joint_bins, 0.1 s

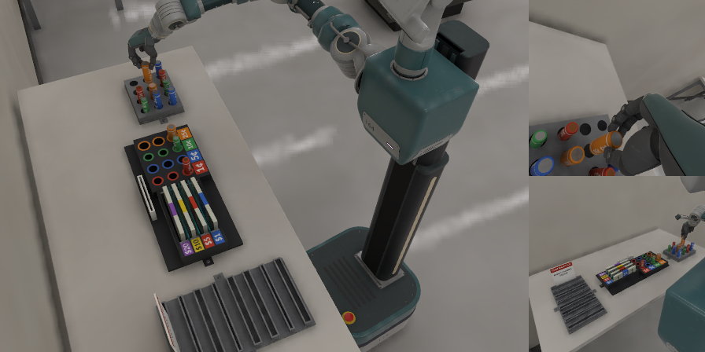R joints 58 95 -66 85 -115 55 -129, 444 -656 128, 0 0 -100, 64 -77 1, 18, tips 16 30 124, 24 63 125, 6 62 125, -9 40 59, -21 40 53. Torso joints 704. Base. Camera 784 588 1179, -32 -52 -79, -86 51 1

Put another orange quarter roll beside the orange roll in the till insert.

130 126 134 137 124 140 135 8 128 128 128 128 128 128 128 128 128 128 128 127 128 128 128 128 128 128 128
